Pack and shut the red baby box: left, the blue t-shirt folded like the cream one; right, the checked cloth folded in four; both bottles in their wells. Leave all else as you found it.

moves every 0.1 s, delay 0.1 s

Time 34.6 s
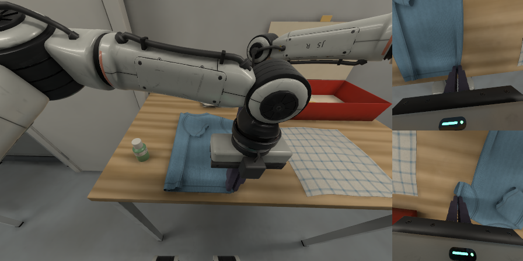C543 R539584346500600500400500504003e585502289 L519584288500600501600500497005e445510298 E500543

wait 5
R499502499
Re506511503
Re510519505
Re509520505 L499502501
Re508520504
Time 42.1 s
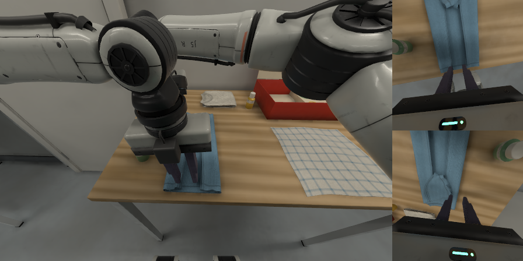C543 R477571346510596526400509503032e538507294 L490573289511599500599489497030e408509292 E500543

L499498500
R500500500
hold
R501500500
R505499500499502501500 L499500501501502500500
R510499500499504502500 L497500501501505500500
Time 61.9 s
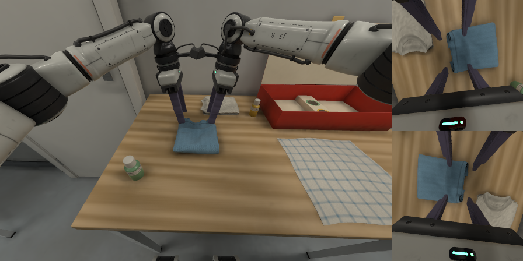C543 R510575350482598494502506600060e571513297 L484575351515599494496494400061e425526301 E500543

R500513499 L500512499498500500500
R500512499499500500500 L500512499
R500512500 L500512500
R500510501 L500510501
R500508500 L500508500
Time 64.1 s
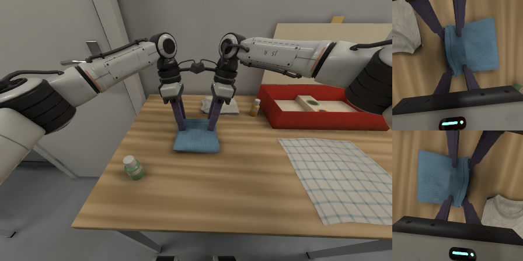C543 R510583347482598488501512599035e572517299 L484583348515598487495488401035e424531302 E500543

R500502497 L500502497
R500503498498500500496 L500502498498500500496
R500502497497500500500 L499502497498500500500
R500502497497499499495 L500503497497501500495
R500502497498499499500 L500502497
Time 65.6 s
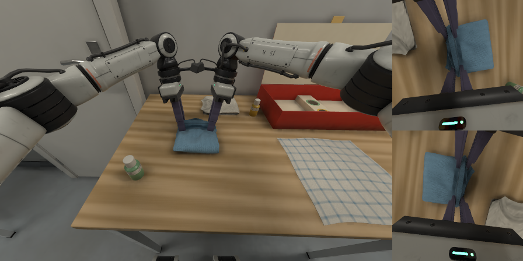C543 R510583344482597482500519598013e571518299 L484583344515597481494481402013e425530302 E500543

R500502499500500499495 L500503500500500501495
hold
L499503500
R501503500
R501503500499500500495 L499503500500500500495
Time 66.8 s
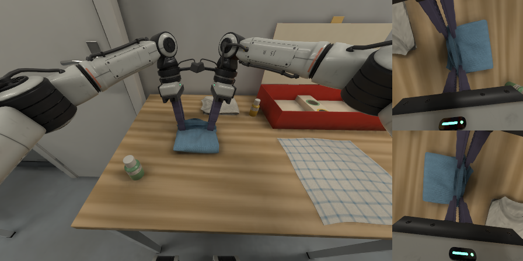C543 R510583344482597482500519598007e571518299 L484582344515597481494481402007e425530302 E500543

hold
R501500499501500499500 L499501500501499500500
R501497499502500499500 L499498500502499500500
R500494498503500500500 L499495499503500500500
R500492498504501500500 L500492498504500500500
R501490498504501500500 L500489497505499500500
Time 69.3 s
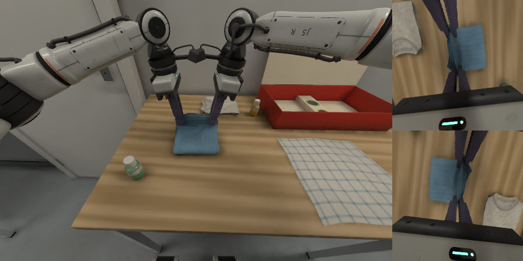C543 R510572340483599500503500600007e580508293 L484572340516599499497500400007e414525299 E500543

R500494494503501500500 L500495494503499500500
R500492492503501500500 L499491493503500500500
R500491492503501500500 L499491493503500500500
R500490492504501500500 L500490491504499500500
R500489490504500500500 L500489490504499500500
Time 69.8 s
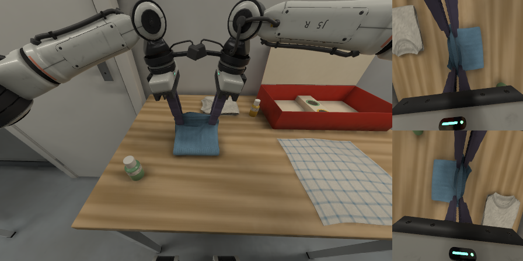C543 R510568336483598507504494600007e584504290 L484568336516598506498506400007e410523297 E500543

R500487489504500500500 L499488490504499500500
R500487489505501500500 L499487490504499500500
R500486489505501500500 L499485489505499500500
R500485488505501499500 L500485488506499500500e493488494
R500485487506501499500 L500485487506499500500
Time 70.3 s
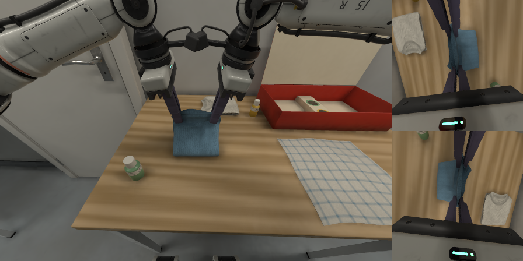C543 R510560330483597516506485599007e588498285 L484560330516597516500516401007e406518294 E500543

R500484486506501500500 L499484486506499500500
R500483488506501500500 L499483488506499500500
R500483491507501500500e503485488 L499483491506499501500
R500482495507502499500 L500482495506499500500
R500480498506502500500 L500481497507499500500
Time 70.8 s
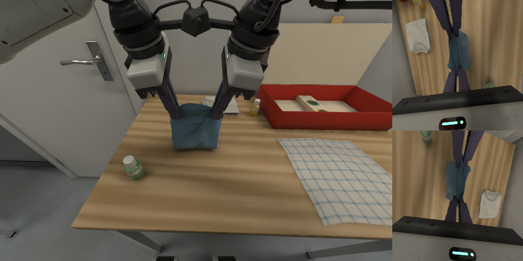C543 R510551324484594529508472596007e591491279 L483551325516595528502528404007e403513292 E500543

R499480499506501500500 L499480500507499500500
R500480500506501500500 L500480500506499500500
R500480500506501499500 L500480500506499500500
R501480500506501499500 L500481500506499500500
R501482501506501500500 L500482501505499500500
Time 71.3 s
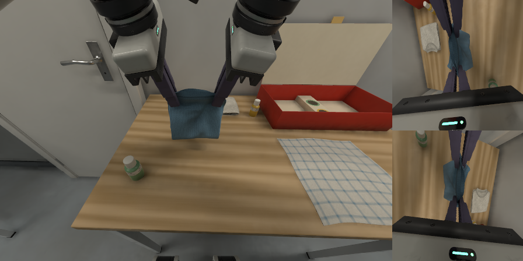C543 R509539324486591540509461592007e591487274 L483540324516591540504539408007e404507290 E500543

R500483503505501500500 L500483502505499500500
R500484504504501500500 L500483504505499500500
R500485504504501500500 L500485505504499500500
R501486505504501500500 L500487506503499500500
R500488506503501500500 L500488505503500500500
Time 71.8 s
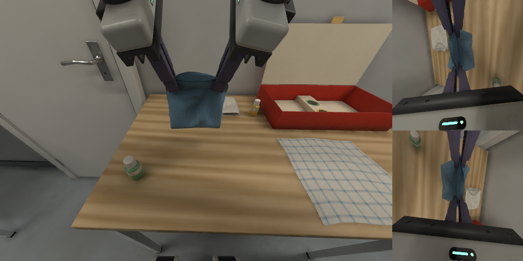C543 R510531326486587547511454588007e590484272 L483531326515587546505546411007e405503288 E500543

R500489505503500499500 L500489505503500500500
R500491504503500499500 L500491504503499500500
R500495502 L500495502
L500498501501500500500
hold
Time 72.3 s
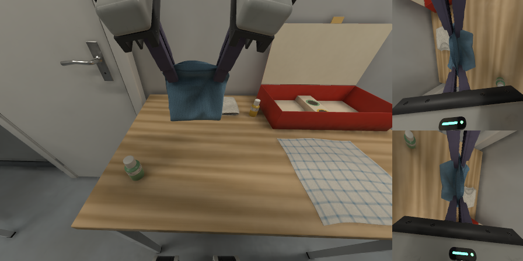C543 R510527327487585550511451586006e589483271 L483527328515586550505549413007e406502288 E500543

hold
hold
hold
hold
B500500502
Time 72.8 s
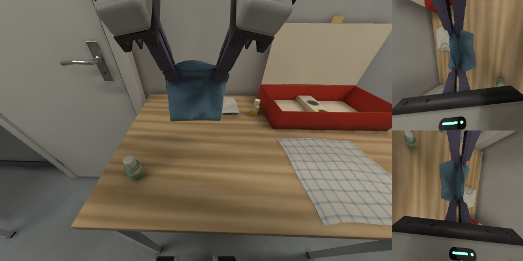C543 R509527327487585550511451586006e589483271 L483527328515585550505549413007e406502288 E500543

B498500507
B497500515
R500499500 B495500524
L499500500 B493500532
B492500540
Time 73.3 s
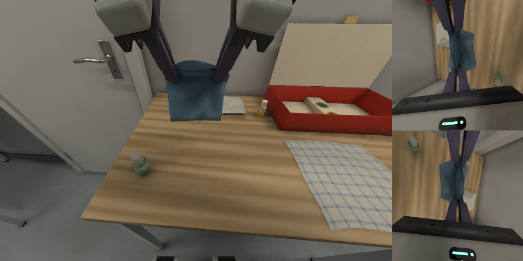C543 R510527328487585550511451586006e589483271 L483527328515586550505549413007e406502288 E500543

R499500499 B490499547
R499500500 L499500500 B489499553
B488499559
B487499565
L499500500 B486499570
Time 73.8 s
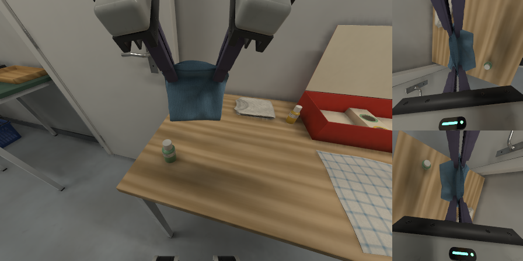C543 R509527328487585550511451586006e589483271 L483527328515585550505549413007e405502288 E500543

L499500500500499500500 B485499574
B484499577
R500500500 B484499579
L500499499 B484499580
B483499580
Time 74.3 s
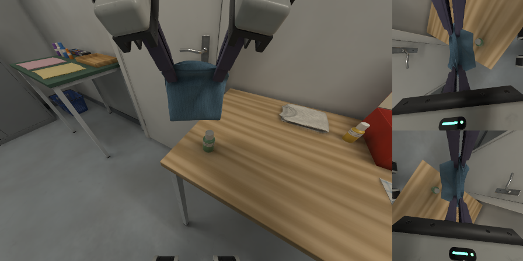C543 R509527328487585550511451586006e589483272 L483527328515585550506549413007e405502288 E500543

B483499580
B484499578
B485499576
B485499573
L500500500 B486499569
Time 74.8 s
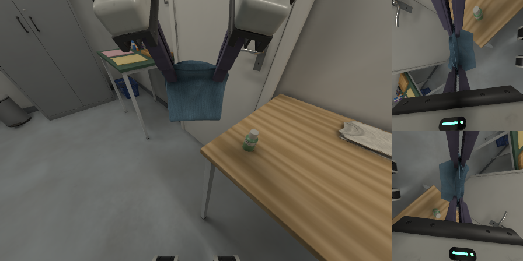C543 R509527328487585550511451586006e589483271 L483527328515585550506549413006e405502288 E500543

B487499563
B488499558
B489500552
B491500545
L501500500 B493500537
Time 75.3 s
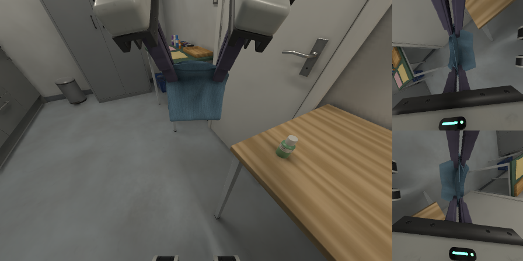C543 R509527328487585551511451586006e589483272 L483527328515585550506550413006e405502288 E500543

R501500500 B494499530
B495500522
B497500514
R501500500e502498496 L500500501500500500500
Le499497498 B494500500
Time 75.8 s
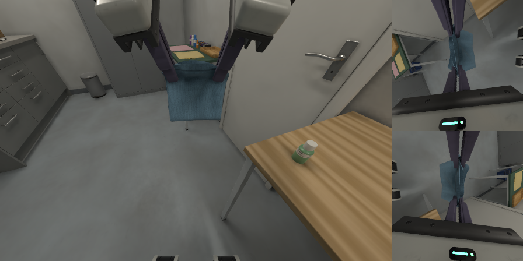C543 R510527327487585551511451586006e589482271 L483527328515585550506550413006e406502288 E500543

L501500500 B484500499
B473500500
B462500501
B453500501
B446500500
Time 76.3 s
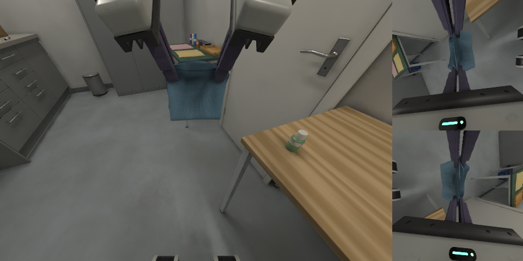C543 R510527328487585550511451586006e589482270 L484527328515586550505549413006e405501287 E500543

B441500500
B437500500
B435500501
B436500501
B438500500
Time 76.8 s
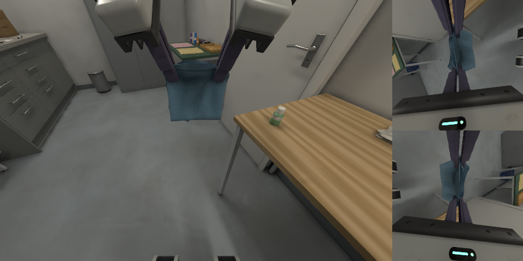C543 R510527328487585551511451586006e589482271 L484527328515585550505550413006e405501288 E500543

B443500500
B449500500
B457500500
B465500500
B476500500
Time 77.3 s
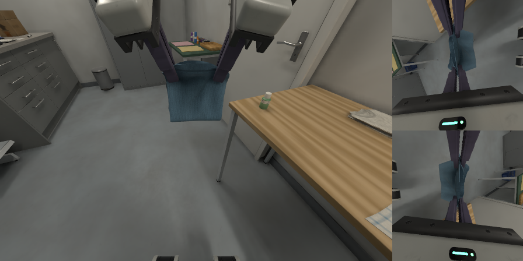C543 R510527328487585551511450586006e589482271 L484527328515585550505550413006e405501288 E500543

B487500500
B496500499
B500500494
B501500486
B500500477
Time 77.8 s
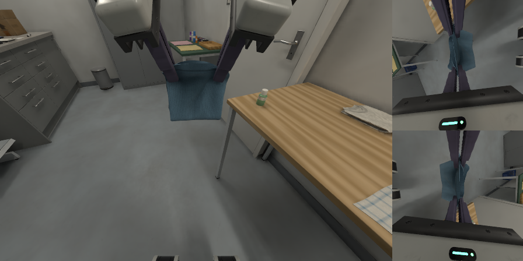C543 R510527328487585551511451586006e589482271 L483527328515585550505550413006e406501287 E500543

R501500500 B500500469
L501500500 B500500461
R501500500 B499500454
L501500500500500500500 B499500448
B500500443
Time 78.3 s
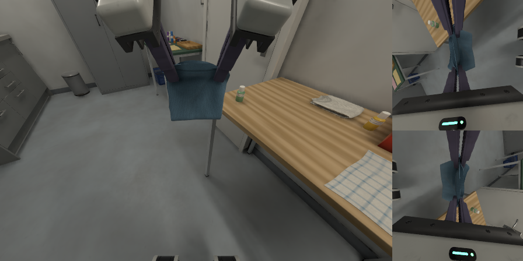C543 R510527328487585550511451586006e589482271 L484527328515585550505549413006e406501288 E500543

R501500500 B500500437
R501500500 B500500432
B500500428
B500500424
R500500500500501500500 B500500422
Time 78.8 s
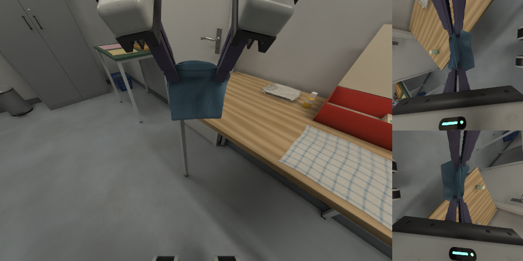C543 R510527327487585550511451586006e590482270 L484527328515586550506549413006e406501288 E500543

B500500421
B500500420
L500500500 B500500419
B500500420
B500500422
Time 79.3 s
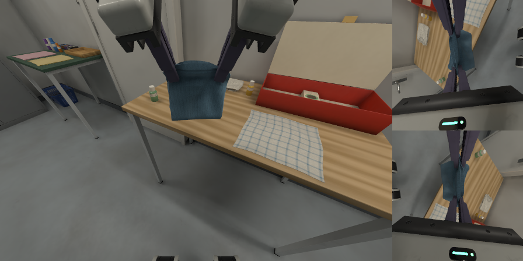C543 R510527327487585551511451586006e589482270 L484527328515586550506549413006e406501288 E500543

B500500424
B500500427
B500500431
B500500436
B500500442
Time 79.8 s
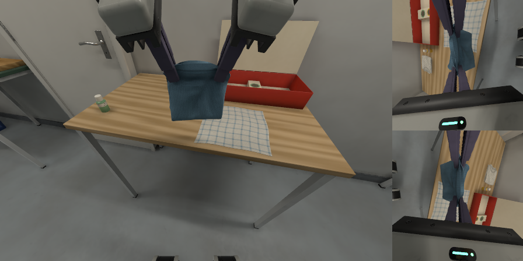C543 R510527327487585551511451586006e589482270 L484527328515586550506549413006e406501288 E500543

B500500448
L499500500 B500500454
B500500460
R499500500 B500500468
B500500476
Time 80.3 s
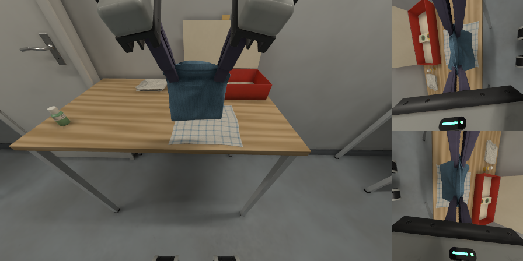C543 R510527327487585551511451586006e589482271 L484527328515585550506549413006e406501288 E500543

L499500500 B500500484
R499500500 L498500500 B500500492
B504500498
B515500500
B529500500
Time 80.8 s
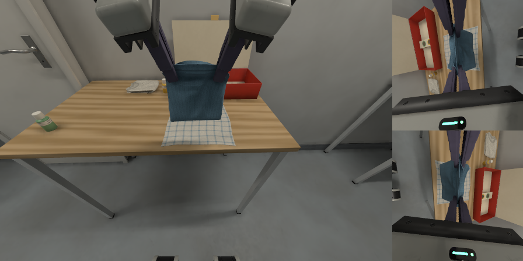C542 R509527327487585551511450586006e589482271 L483527328515585550506550413006e405501288 E500543

B541500500
B551500500
L500500500 B557500500
B560500500
B558500500
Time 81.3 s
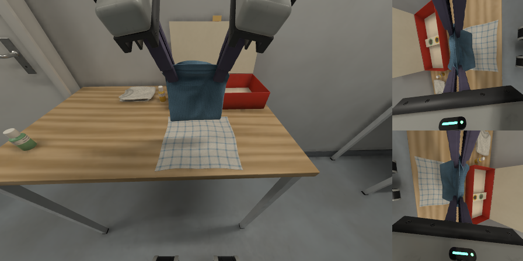C543 R510527327487585551511451586006e589482271 L483527328515585550506549413006e405501287 E500543

B553500500
B545500500
B534500500
B520500500
B507500500
